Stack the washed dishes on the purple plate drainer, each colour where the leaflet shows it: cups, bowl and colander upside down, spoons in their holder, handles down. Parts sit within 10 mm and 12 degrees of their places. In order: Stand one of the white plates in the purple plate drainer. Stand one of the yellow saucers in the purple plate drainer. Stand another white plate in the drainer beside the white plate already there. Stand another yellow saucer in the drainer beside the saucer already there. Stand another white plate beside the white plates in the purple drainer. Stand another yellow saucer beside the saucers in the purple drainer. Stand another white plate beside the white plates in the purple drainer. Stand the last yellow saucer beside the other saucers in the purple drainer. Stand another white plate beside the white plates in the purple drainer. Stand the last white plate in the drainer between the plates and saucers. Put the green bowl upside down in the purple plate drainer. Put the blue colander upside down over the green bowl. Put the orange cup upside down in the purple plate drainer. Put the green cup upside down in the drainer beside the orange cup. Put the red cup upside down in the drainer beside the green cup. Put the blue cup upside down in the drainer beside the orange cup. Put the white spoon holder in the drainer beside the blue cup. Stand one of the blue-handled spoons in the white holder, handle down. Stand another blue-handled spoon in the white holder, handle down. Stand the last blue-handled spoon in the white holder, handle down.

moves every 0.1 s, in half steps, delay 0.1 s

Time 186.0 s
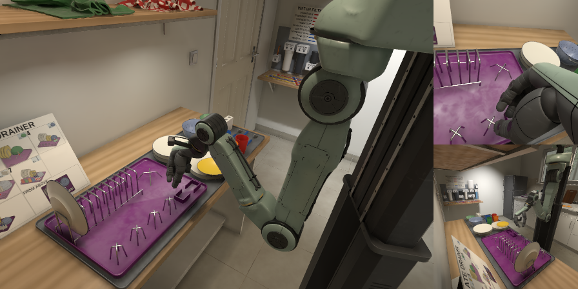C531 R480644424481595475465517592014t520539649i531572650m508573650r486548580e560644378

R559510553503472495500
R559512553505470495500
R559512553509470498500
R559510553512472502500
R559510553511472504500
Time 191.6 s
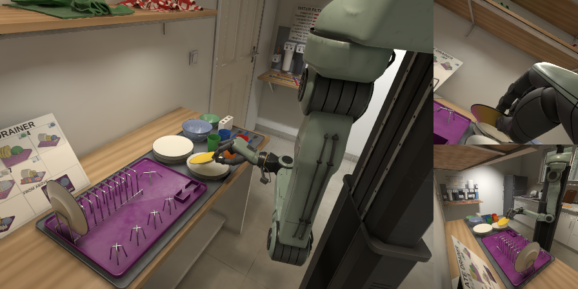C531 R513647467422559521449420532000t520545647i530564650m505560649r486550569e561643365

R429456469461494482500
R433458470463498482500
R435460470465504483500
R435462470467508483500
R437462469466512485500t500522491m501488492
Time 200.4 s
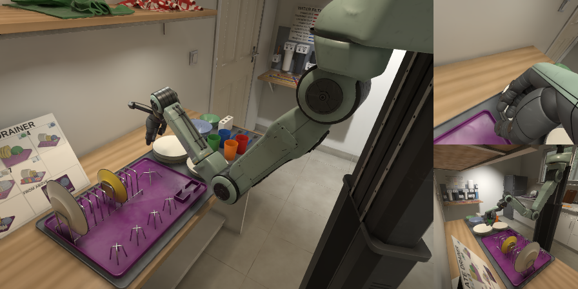C531 R447641484477597495496504600014t519539648i530572650m508573650r487548580e524631406

R514512623498464477500
R512510613498466481500
R511510606499468485500
R513508598500468488500
R514508591500470490500
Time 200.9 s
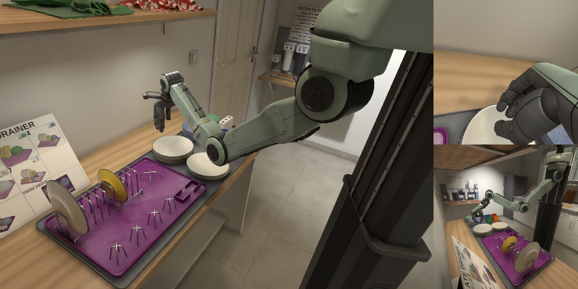C531 R452645516500599487464512593014t519539648i530572650m508573650r487548580e518615431

R511506576501476494500
R509504555502482498500
R506502532502490500500
hold
R498502500502500500500
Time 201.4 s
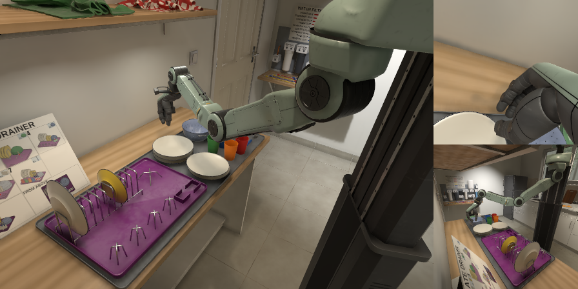C531 R455645532507599487449515585014t519539648i530572650m508573650r487548580e517601445

hold
hold
R500500500
R500502500t500497500i500503500m500503500
R498510500t500494500i500507500m500507500
R498524500498500498500t501491500i500510500m500509500
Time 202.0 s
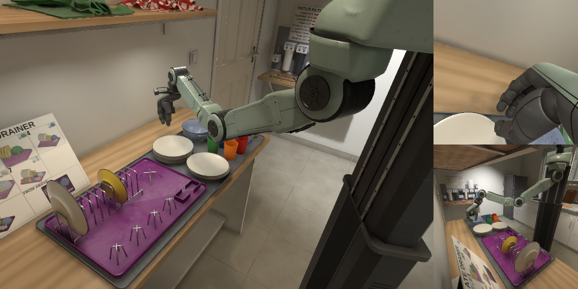C531 R455646532507599488449514585015t519539648i530573650m508573650r487548580e517602445

R498542500t501489500i500511500m500511500
R498552500498500500500i500508500
R498554500496500499500
R498548500
R500538498
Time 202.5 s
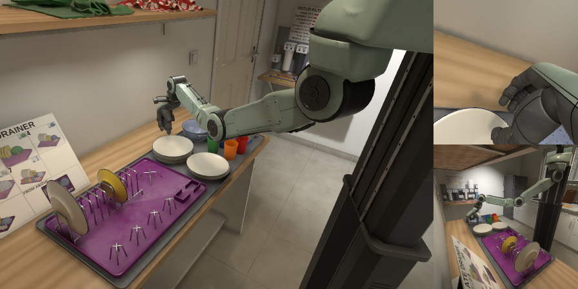C531 R455658531509599485449517584041t520527648i530586650m508586650r487548580e517601445

R501526496500500500500
R504516493
R506510489500500500500
R512508482496500497500
R515506478493500494500
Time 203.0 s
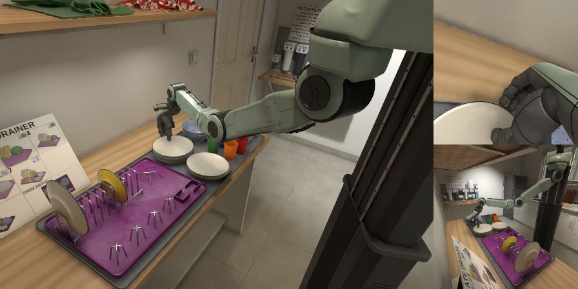C531 R455665530509598485449518584041t520526648i530586650m508586650r487548580e517603444

R515504475491500494500
R516506471487500493500
R519506469486500491500i501500500
R520504471486500491500
R518502471487500491500
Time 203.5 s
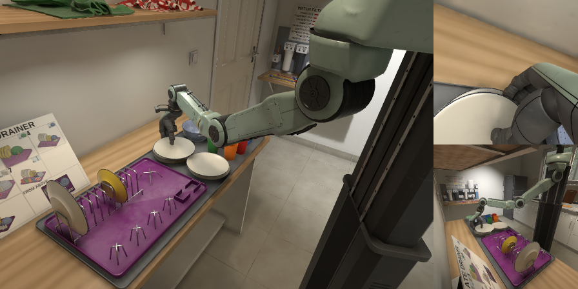C531 R460666522515596475450529582042t520526648i531588650m508587650r487548580e518605443

R515500475489500492500i500498500
R512500480491500494500
R509500487493500496500
R500498498
R494496511
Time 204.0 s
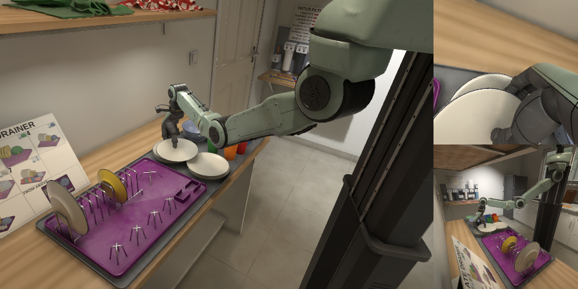C531 R464667516521592466453539579042t520526648i531587650m508587650r487548580e519606442

R485490522i499499500
R482484527502500502500
R485466525509498506500
R493456517513498509500
R508456500510494510500i500501500
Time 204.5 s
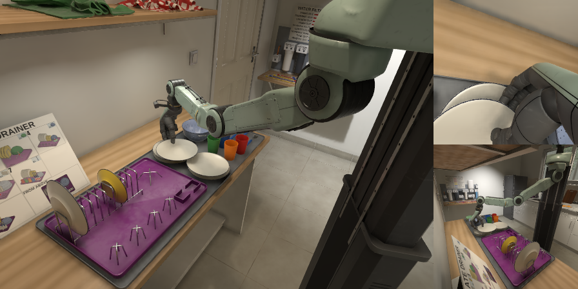C531 R461662521519593468451537579041t520526648i530586650m508587650r487548580e516599446

R521460488507488514500
R533468480505482515500
R547478469503476515500
R557486461503472517500
R562488457504468519500
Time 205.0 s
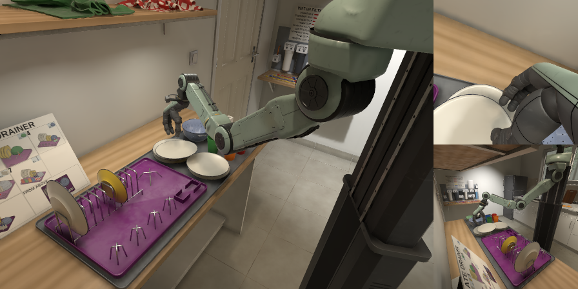C531 R467652518511597478437524574042t520526648i530587650m508587650r487548580e526612440

R569488451508464522500
R577488444512462523500
R584486439516460524500
R589484432522458525500
R587482432523462525500
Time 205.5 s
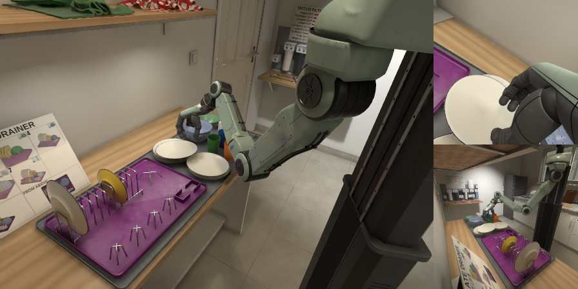C531 R486649505495600492413500549042t520526648i530587650m508587650r487548580e544629426

R568484444520472520500
R542490464514482513500
R518498483
R505502497
hold
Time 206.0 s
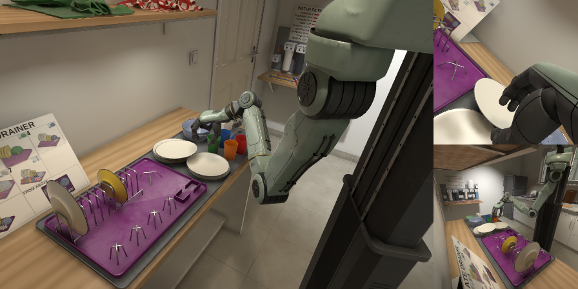C531 R500645493480598507406479526042t520526648i530587650m508587650r487548580e556637412

hold
hold
R500502498500500502500t500499500
R498508498502502509500t500503500i500497500m500496500
R495514497505502517500t500506500i500493500m500495500
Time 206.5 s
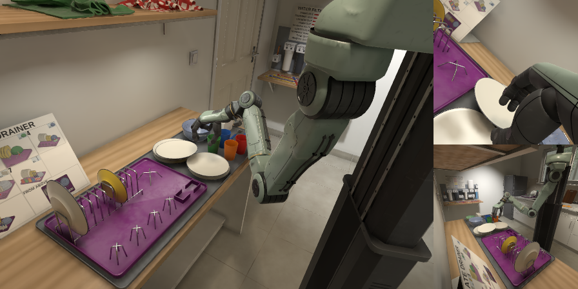C531 R500645493480598506406479527042t520526648i530587650m508587650r487548580e556637412

R491524494508504530500t500509500i500496500
R489534492510508543500t500503500i500495500m500495500
R488538489512510551500t500503500i500496500m500495500
R487540491514512554500i500499500m500499500
R491540496511514547500t500498500i501500500m500499500
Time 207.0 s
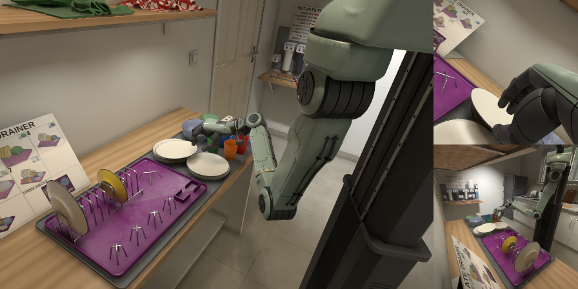C531 R496652492450586515419448528028t520533648i530579650m508579650r487548580e561642397

R492538500509514538500t500501500i500498500m500499500
R489534504505512526500t500505499i500496499m500497499r500500499
R485530505503508515500t500499500i500499500m500499500r500501500
R482522507t500501500i500500501
R483518505t500504500i500498500m500498500r500500499
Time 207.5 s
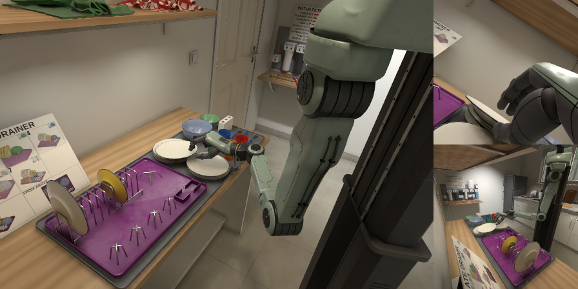C531 R492660492429565527443424531022t520535648i531576649m508577649r486548579e562643387

R485510503t500499500i500499500m500500501r500500501
R491508502t500500501
R496504501i500502500m500501500r500500501
Ri500501500
R500500500
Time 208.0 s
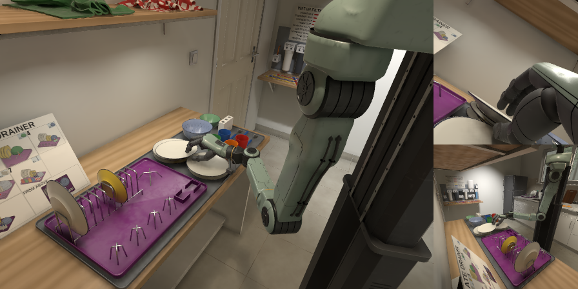C531 R489663493428564527443424531023t520535649i531577650m508577650r486549580e561643388

hold
Rt500503499m500499500
Rt500506499i500496500m500496500
Rt500506500m500495500
Ri500495500m500495500
Rt500503500i500495500m500495500
Rt500505500i500495500m500495500
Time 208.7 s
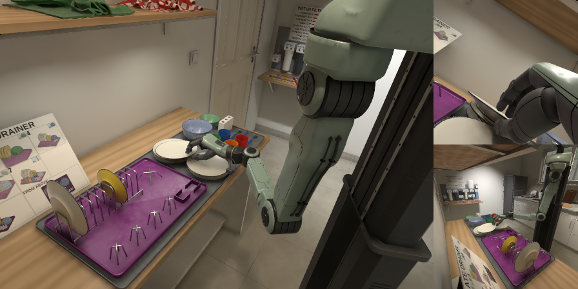C531 R489663494428564527443424531012t520541649i531572650m508572650r487549580e561643388

Ri500495500m500495500
Rt499504500i500495500m500495500
Rt499505500i500495500m500495500
Rt499500500i500495500m500496500
Rt501509497i499496498m500497498r500500499
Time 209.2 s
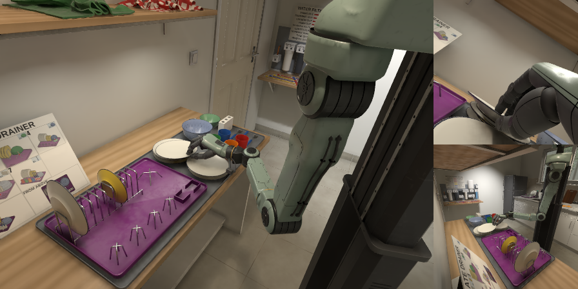C531 R489663493428564527443424531001t519545649i531566650m508565650r486549580e561643388

Rt502520492i498492496m499493495r500500496
R500500500t504530487i497488494m499489493
R500490500502500502500r500500496
R502480500505498507500i497487494m499487493r500500497
R502462498508498512500m498487494r500500497
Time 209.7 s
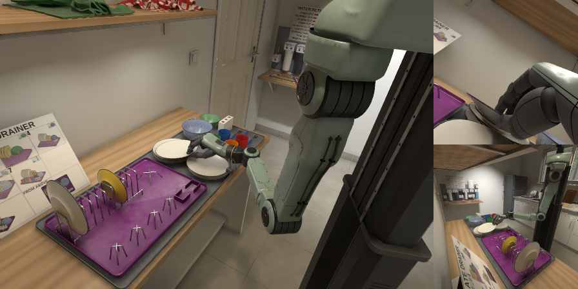C531 R489662494427563528444423530000t520548648i531565650m509564649r487549575e561643388

R502444498509498514500r500500497
R502432498513496519500r500501497
R500426498514496521500
R493428493510498522500i497486495m499487493r500501497
R481432484503500525500
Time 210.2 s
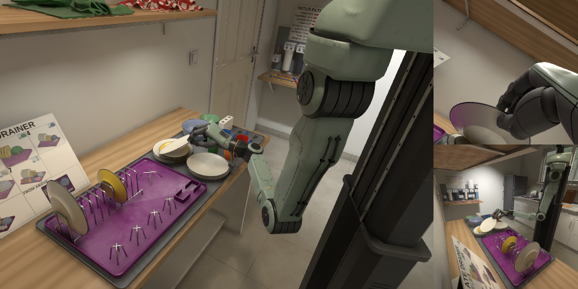C531 R489644493418547532457412520000t519550647i531566650m507565650r487550571e562643389

R462436466492506529500t504524490i496485494m499486492r500501497
R444444446478512528500
R436454434470512527500
R439460430468510526500
R442464433469508522500
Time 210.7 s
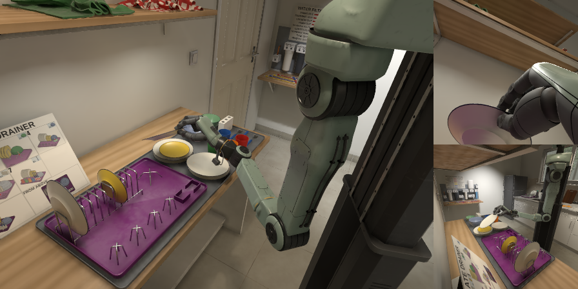C531 R475628481411532532481409538000t519550647i529566650m506565650r486551568e563644376

R444466436469508520500
R446466436471506521500
R448466436472504519500
R450468435472504517500
R450466435474502517500
